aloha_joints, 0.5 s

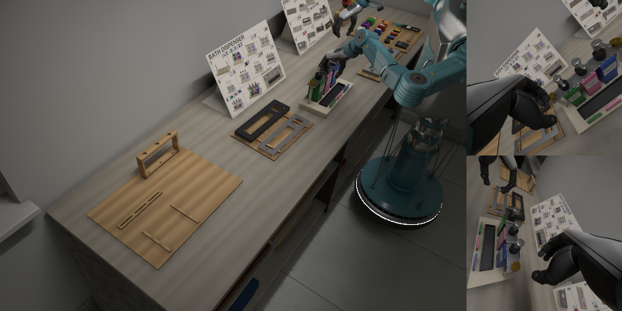R joints 112 45 -95 121 -110 68 -121, 486 -114 256, 0 0 -100, 92 39 1, 32, tips 15 24 125, 24 70 126, 6 72 126. L joints 95 52 -83 115 66 -68 44, 518 170 222, 0 0 -100, -92 39 0, 31, tips 15 -24 125, 24 -70 125, 6 -70 125. Torso joints 296. Base. Camera 619 1595 1139, 15 -68 -72, -98 -22 1
[1.664, 0.901, -1.442, 2.010, 1.149, -1.187, 0.774, 0.32, 0.015, -0.024, 0.125, 0.024, -0.070, 0.125, 0.006, -0.070, 0.125, 1.947, 0.778, -1.654, 2.104, -1.926, 1.184, -2.109, 0.34, 0.015, 0.024, 0.125, 0.024, 0.070, 0.126, 0.006, 0.072, 0.126, 0.296, 0.000, 0.000, 0.000]

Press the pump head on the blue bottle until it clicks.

[1.664, 0.901, -1.442, 2.011, 1.148, -1.187, 0.774, 0.33, 0.015, -0.024, 0.125, 0.023, -0.071, 0.126, 0.006, -0.071, 0.126, 1.926, 0.917, -1.732, 2.202, -2.049, 1.225, -1.947, 0.32, 0.015, 0.024, 0.125, 0.024, 0.070, 0.126, 0.007, 0.070, 0.126, 0.295, 0.000, 0.000, 0.000]
